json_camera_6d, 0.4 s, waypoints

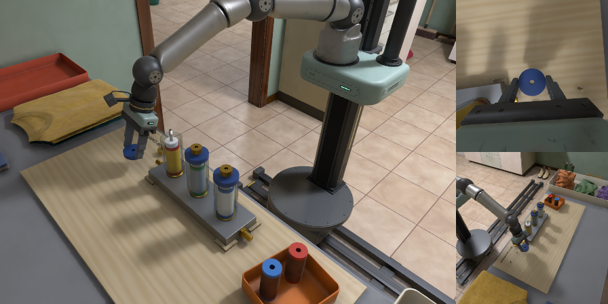R -263 -10 994, -28 86 42, -63 -50 60, 56. Base. Camera 688, 1 -78 -63
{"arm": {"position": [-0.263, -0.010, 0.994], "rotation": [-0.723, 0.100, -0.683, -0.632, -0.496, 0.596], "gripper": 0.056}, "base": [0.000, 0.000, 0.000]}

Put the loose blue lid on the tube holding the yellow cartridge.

{"arm": {"position": [-0.222, -0.079, 0.910], "rotation": [-0.724, 0.101, -0.682, -0.632, -0.495, 0.597], "gripper": 0.047}, "base": [0.000, 0.000, 0.000]}
